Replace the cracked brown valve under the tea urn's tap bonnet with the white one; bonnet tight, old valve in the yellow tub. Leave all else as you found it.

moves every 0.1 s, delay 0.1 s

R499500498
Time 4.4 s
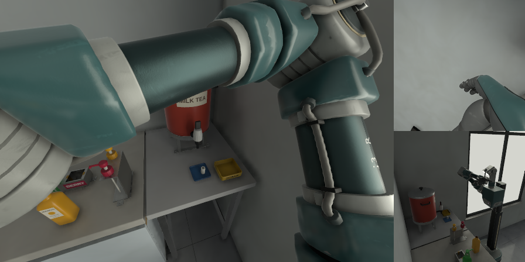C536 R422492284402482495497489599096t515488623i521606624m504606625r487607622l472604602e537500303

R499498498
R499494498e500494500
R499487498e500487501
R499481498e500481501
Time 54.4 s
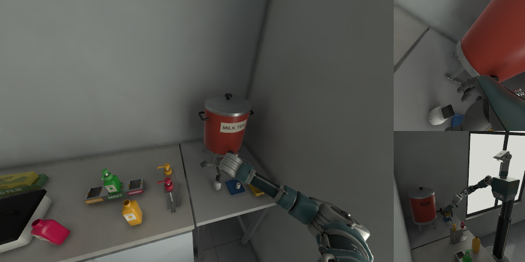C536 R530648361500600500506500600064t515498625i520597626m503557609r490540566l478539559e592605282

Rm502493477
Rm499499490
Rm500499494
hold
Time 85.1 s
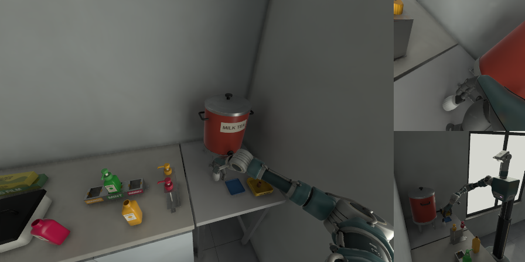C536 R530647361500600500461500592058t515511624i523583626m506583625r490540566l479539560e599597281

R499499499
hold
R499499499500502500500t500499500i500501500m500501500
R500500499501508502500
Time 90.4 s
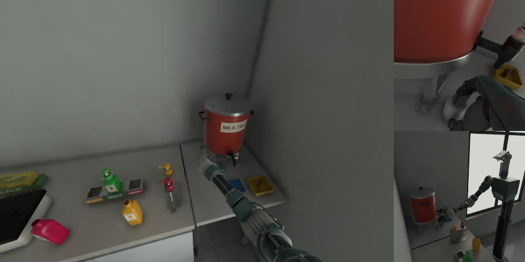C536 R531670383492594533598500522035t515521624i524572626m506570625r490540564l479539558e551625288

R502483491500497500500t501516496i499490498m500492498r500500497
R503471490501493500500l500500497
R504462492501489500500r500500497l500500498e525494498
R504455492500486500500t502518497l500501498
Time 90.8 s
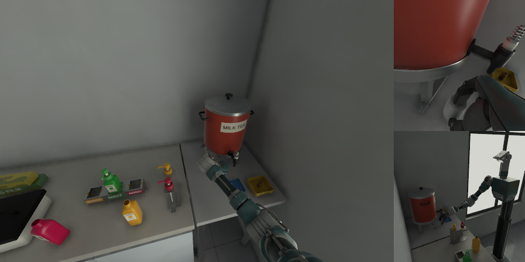C536 R532661380490594533596500529034t515521624i524571625m506569625r490540561l479539555e559625286

R504451492500485500500t502520495i498489497m500491497r500501497l501501498
R504449492500484500500t503523494i498488497m500490496r500501497l500501498
R504449492500484500500t503524494i498487497l500501498e526484504
R504449491500484500500r500501498e525482506
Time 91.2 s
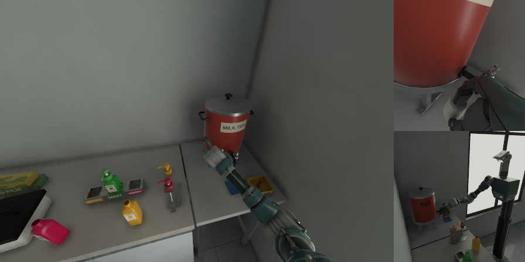C536 R534641376483594530587500550034t515521624i524571625m506569625r490541558l479540552e570620286

R504449492500484500500m500490497l500501499e522482506
R507453493500484500500e522482505
R511458495500483500500r500502499e524481502
R520469498500483500500
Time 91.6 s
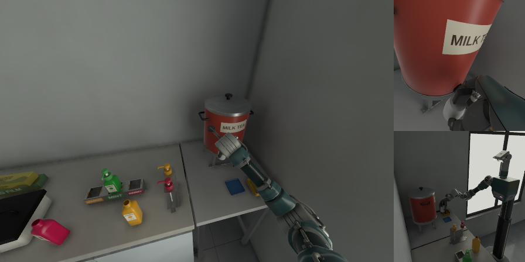C536 R536620373476594525572500569034t516521624i524571625m506569625r490541557l478541551e580612288

R528481501500483500500
R533492504500483500500
R534498506500485500500
R527500505500488500500
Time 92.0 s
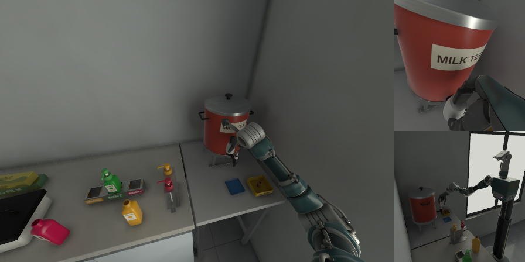C536 R548613374471594517552500585034t516521624i524571625m506569625r490543556l478541551e593605282

R518499503501492500500
R509499501501496500500
hold
hold
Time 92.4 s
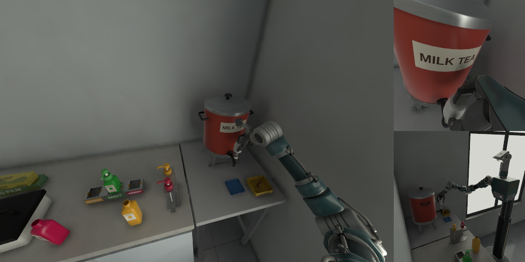C536 R555613376469594515543500591034t516521624i524571625m506569625r490543556l478541551e596603279

hold
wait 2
R499500498
hold
hold
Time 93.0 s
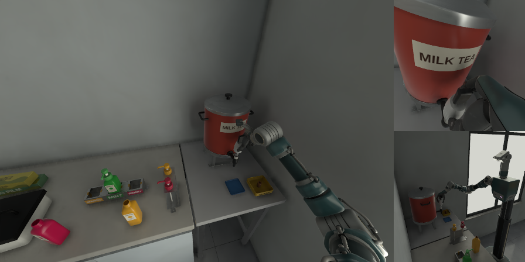C536 R555613376469594515543500590034t516521624i524571625m506569625r490543556l478541551e596603279

hold
R499508498
R499517498
R499522498
R499522499
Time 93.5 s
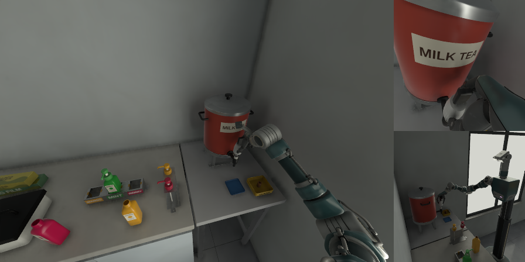C536 R555618376469594515543500590034t516521624i524571625m506569625r490543556l478541551e596605277

R499519499t501523494
R499515498
R499510498
R499507498t501520495i499488497m500492497
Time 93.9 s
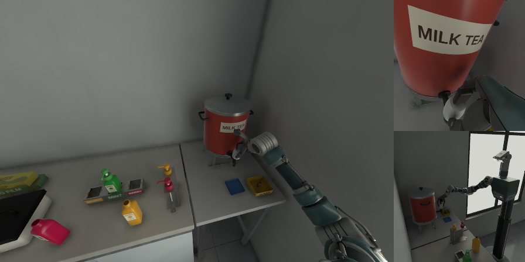C536 R555627376469594515543500590034t515521624i524571625m506569625r490543556l478541551e595608274

R499504499t501517496i499490498m500493498
hold
Rt501519496i498489498
Rt501521495i498487497m500491497
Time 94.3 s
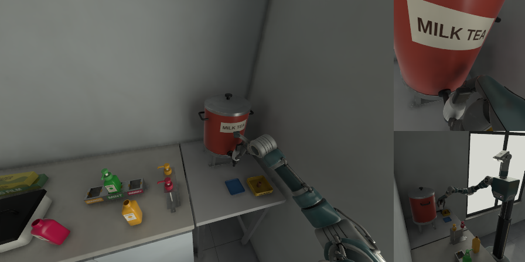C536 R555628376469594515543499590034t515522624i524572626m506569625r490543556l478541551e595608274

R499501498499501500500t502523494i498486497m500490497
R499501498500507500500
R498501497500514500500t501517496i498490498m500493498
R498501497500518500500t501506499i499497499m500498499e490507505
R498501498500518500500t500499500i500501500m500501500
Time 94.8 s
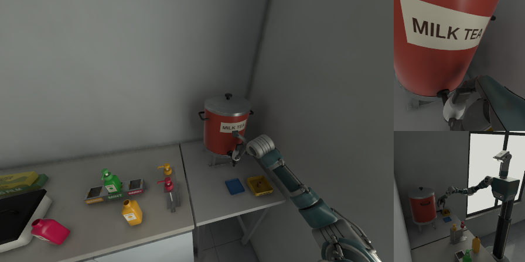C536 R555628376471594519555500584034t515521624i524571626m507569625r490543556l478541551e592611276

R499501498499512500500t500499500i500502500m500501500
R499501498499504499500t500499500i500502500m500502500
R498500500496497495500t501498500i500503500m500503500
R496497501492492490500t501495500i500505500m500508500r500499501l500499501
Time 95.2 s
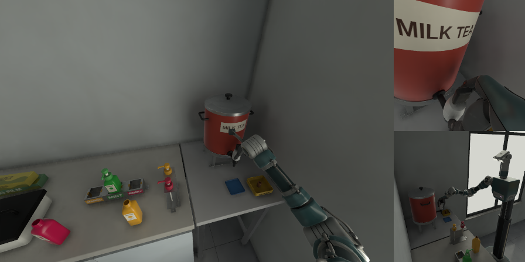C536 R555628375475594521565500576038t515519624i524574626m507571625r490543556l478541551e589611278

R495496501491489487500t500494500i500506500m500508500r500499502l500499504
R495497501492489487500t500496500r500498506l500499503
R496497501492489487500t500499500i500502500r500499504l501499506
R497496500493488488500r500497504
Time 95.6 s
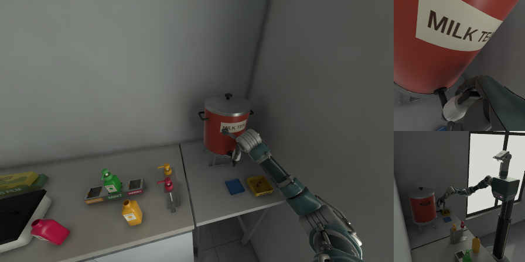C536 R554628376491599506553500585050t515514624i524580626m507579625r490541560l478540554e588606286

R498498499496484492500r500498503l501499504
R499499499499477497500r500499503l500500502
R499499499500466500500r500500502
R499499499500457501500l500500501
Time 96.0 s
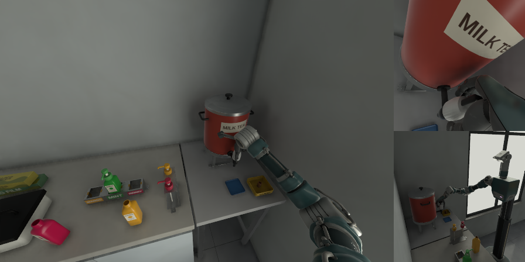C536 R554627376501600499525501597050t515514624i524580626m507579625r490539564l478539559e593602284

R499499499501453501500r500501502
R499499500501452501500
R499498500500452501500
R499498500500452501500
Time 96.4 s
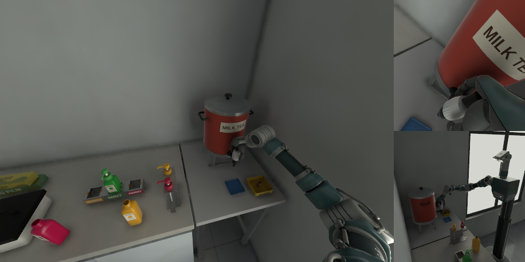C536 R554627376501600499457501590050t515514624i524580626m507579625r490540566l478539560e598595283

R499499500501452501500
R499499500501452501500
R498499500501452500500
R498499499501451500500
